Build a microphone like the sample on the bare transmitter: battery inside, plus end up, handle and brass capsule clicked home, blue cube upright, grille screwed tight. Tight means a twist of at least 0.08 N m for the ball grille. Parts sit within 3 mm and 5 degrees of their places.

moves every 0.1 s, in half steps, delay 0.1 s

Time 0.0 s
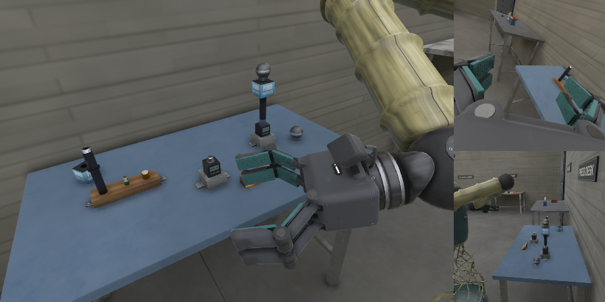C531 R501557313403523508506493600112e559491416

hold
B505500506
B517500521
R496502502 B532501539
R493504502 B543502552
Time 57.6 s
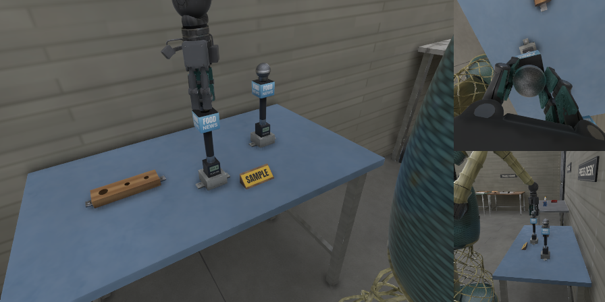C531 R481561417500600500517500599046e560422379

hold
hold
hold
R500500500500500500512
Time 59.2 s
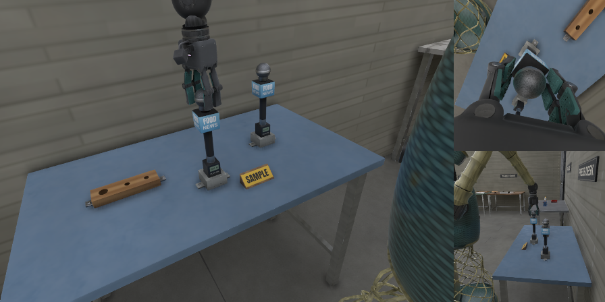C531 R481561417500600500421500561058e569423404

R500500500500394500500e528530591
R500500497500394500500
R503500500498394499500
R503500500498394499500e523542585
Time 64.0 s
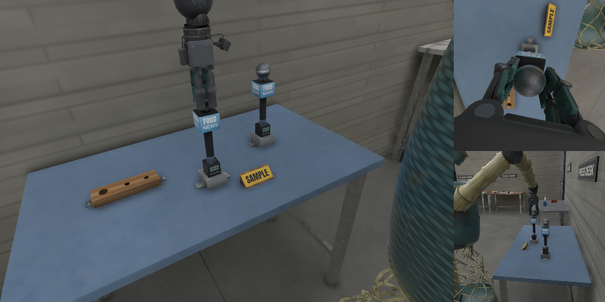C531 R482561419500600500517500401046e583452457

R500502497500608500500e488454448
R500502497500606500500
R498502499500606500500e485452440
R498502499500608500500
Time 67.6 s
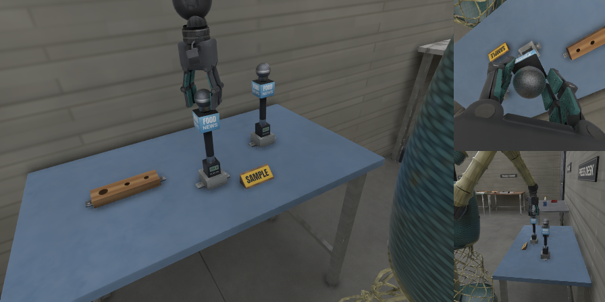C531 R481562418500600500403500523058e573426417

R501500498500392500500e522542586
R501500498500392500500
R502500501498394499500e518548578
R502500501498394499500e516552574
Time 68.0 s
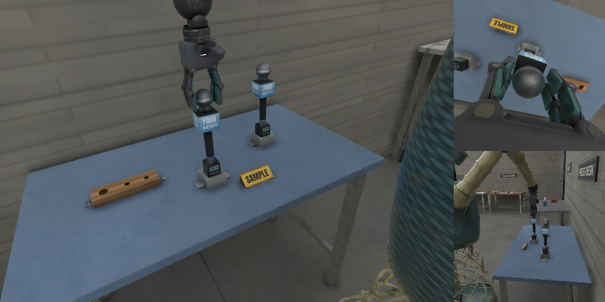C531 R481562418500600500416500446058e578435435

R500500500500392500500e515554570
R501500498500392500500
R501500498500392500500e512552557
R500500500500392500500
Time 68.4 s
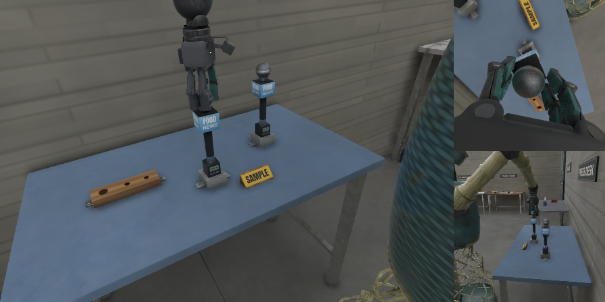C531 R482561418500600500481500402058e581446450

R499502502500394500500e509552549
R499500502500392500500
R500500500500392500500e505550541
R500500500500392500500
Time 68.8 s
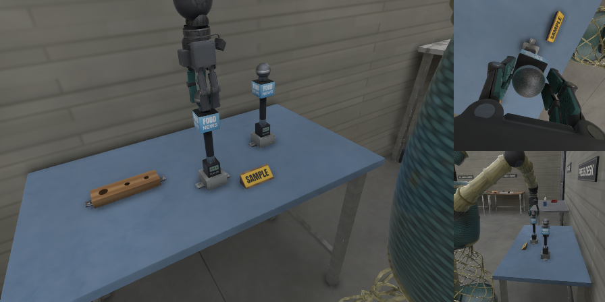C531 R482562419500600500557500418058e583457460

R500500500500392500500e503548534
R497500500500392500500
R497500500500392500500e500546528
R498500499500392500500
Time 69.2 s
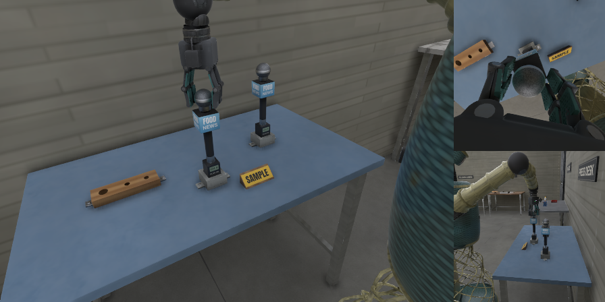C531 R481562419500600500599500485058e584466467

R498500499500392500500e500540521
R498500499500392500500
R498500499500392500500e499540520
R498500499500392500500
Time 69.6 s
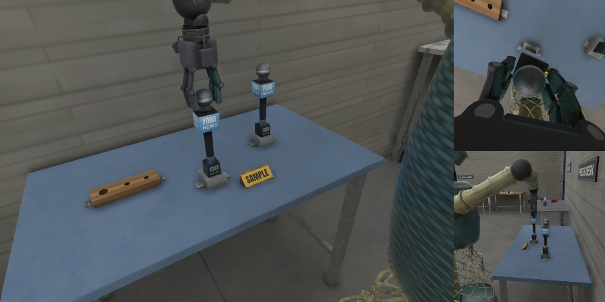C531 R481562419500600500579500561058e584475472

R500502497500392500500e499536517
R500500497500396500500
R500500500500432500500
R498500499500474500500
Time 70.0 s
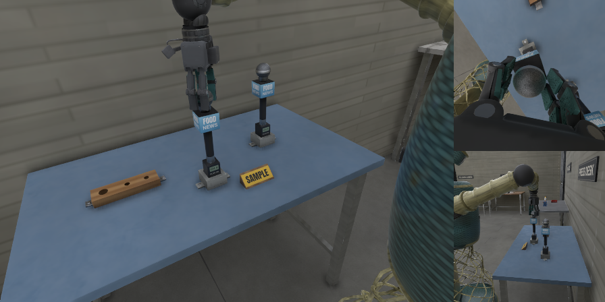C531 R481562419500600500515500599058e584482475

hold
R500500497500502500477
Re500506503
R500500500500500500500
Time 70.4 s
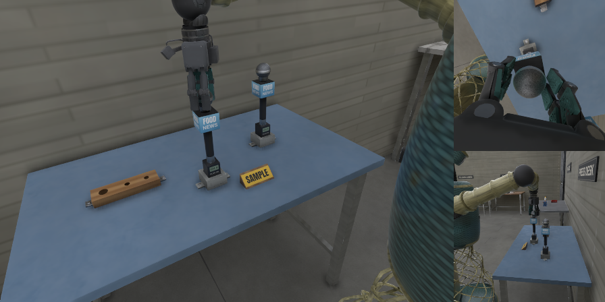C531 R481562419500600500511500599055e584483476

hold
R500500500500504500500
R500500500500540500500
R500500500500582500500e502474488
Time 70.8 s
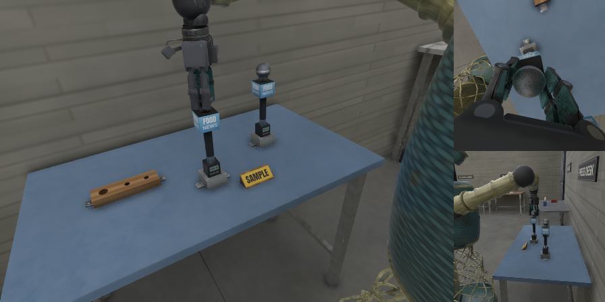C531 R481562419500600500515500599047e584484476

R501500498501604498500e500470487
R501500498501608498500
R502500501500608500500e501464483
R503502500500610500500
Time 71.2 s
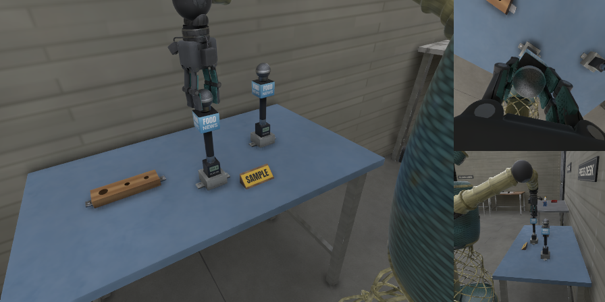C531 R481562419500600500573500569047e584477473

R503502500500608500500e497466479
R501502498500608497500
R501502498500608497500e496462476
R501502498500608497500
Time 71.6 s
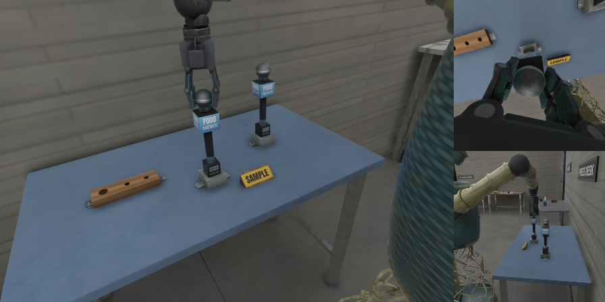C531 R481562419499600500600501495047e584469469

R501502498500608497500e495460472
R500502497500608497500
R500502497498608499500e493456465
R501502498498608499500e492456462
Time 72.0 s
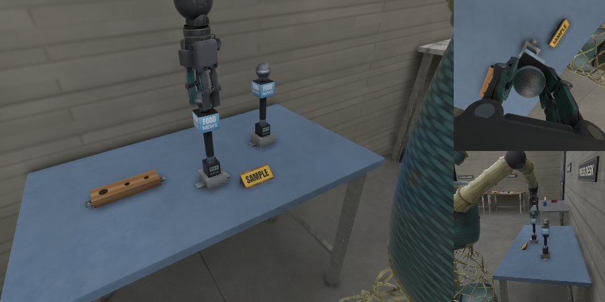C531 R481562419499600500565500424047e584459462

R501502498498608499500e491456458
R500502497498608499500e489454454
R498502496498610499500e486452449
R498502496498608499500e487452444
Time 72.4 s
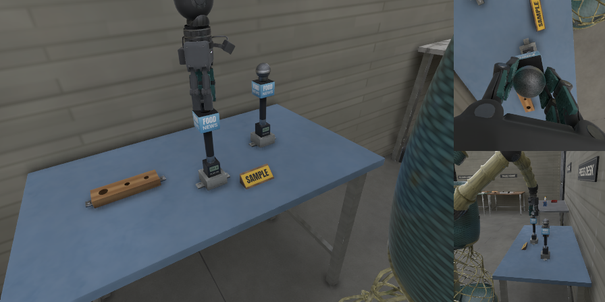C531 R482562418499600500481500402047e582449453

R500502497500608500500e485454440
R498502499500608500500
R498502499500608500500e481454429
R498502499500608500500
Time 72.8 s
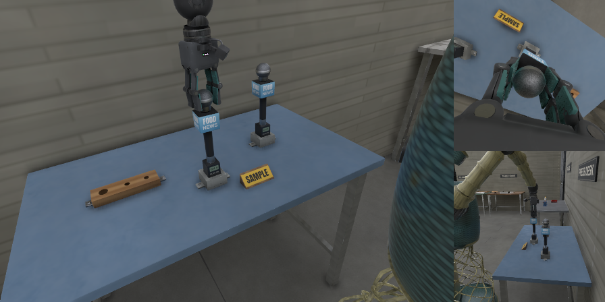C531 R481562418500600500416500446047e579438440

R497502500500608500500e477458421
R497502500500608500500
R499502502500608500500e473464414
R500502500500608500500e473470414
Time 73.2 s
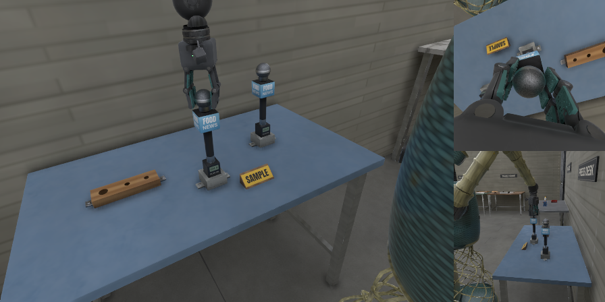C531 R481562418500600499403500524047e575429423

R500502500500608500500
R499502502501608498500e469480406
R499502502501608498500
R500502500503608500500e468488408
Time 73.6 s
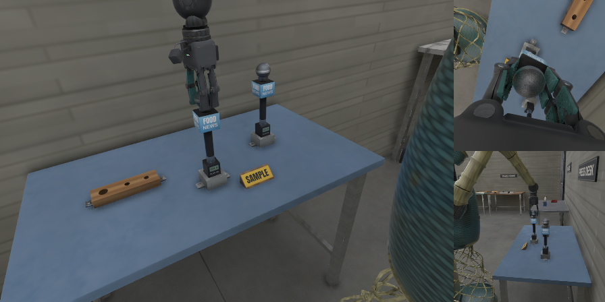C531 R481562418500600499450500587047e569423405

R502502501502606501500
R502502501502602501500
R500502500503568500500
R501502498501530498500
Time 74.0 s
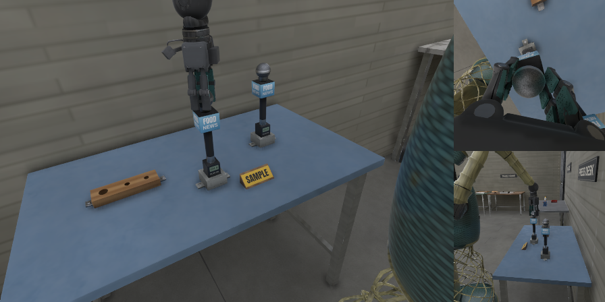C531 R481562418500600499515501599048e562422386

R500502500
R499502502500502500500
hold
R500502500502502501528
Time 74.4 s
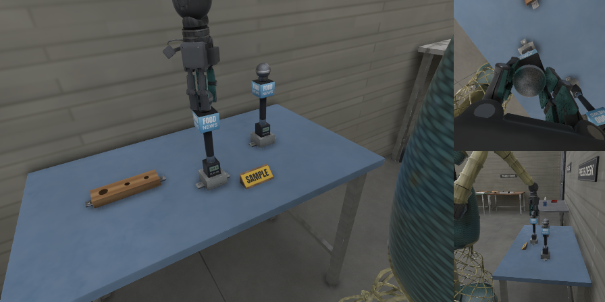C531 R481562418500600500528500596046e561422382

R500502500
hold
hold
R498498499
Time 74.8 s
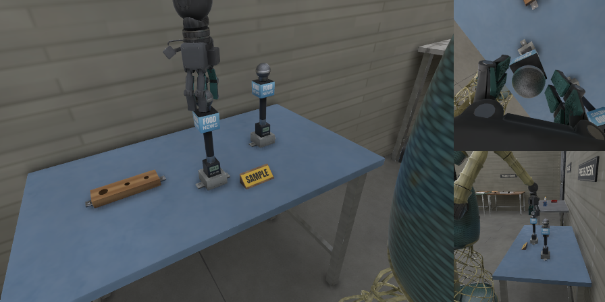C531 R481562418500600500528500596074e561422382

R500488500500498500500
R500476500498496499500
R504452498500492500500
R508432496500488500500
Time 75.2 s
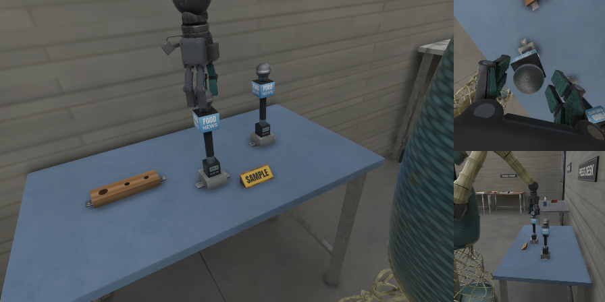C531 R481559418500600500526500596074e562421381

R522422490500486500500e559466492
R540422484500486500500e571462489
R558430481498488499500e581460484
R565438479498490499500e582464483
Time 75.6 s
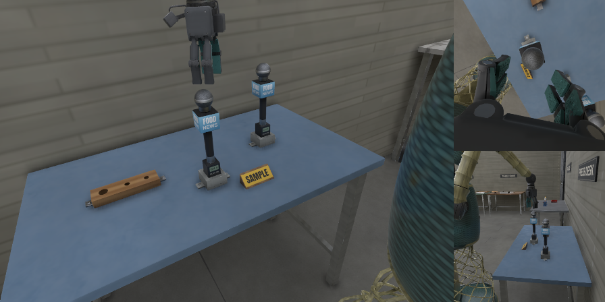C531 R487542415499600500517500599074e574414379

R554454480501492498500e565474484
R536472486501494498500e543484489
R516488493e519492495
Re504498501
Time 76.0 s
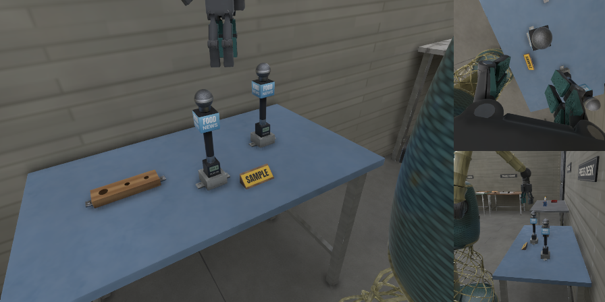C531 R497534412500600501511499599074e589408375

hold
hold
hold
hold
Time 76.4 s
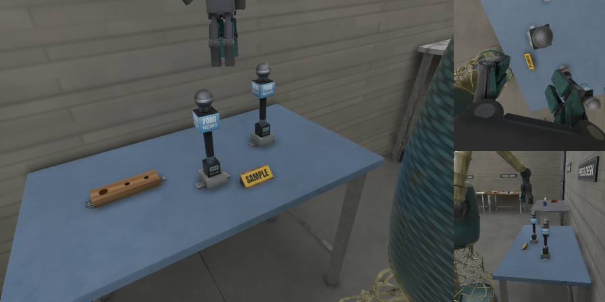C531 R497533412500600500511500599074e590407375

hold
hold
hold
hold
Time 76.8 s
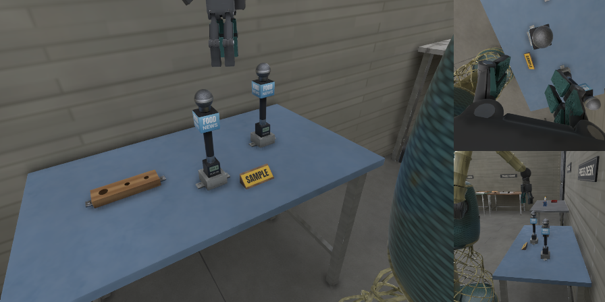C531 R497533412500600500511500599074e589407375

hold
hold
hold
hold
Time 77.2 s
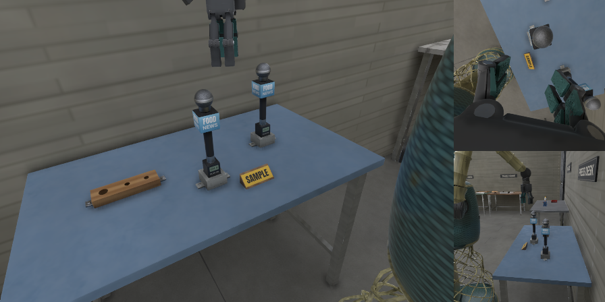C531 R497533412500600500511500599074e589407375

done
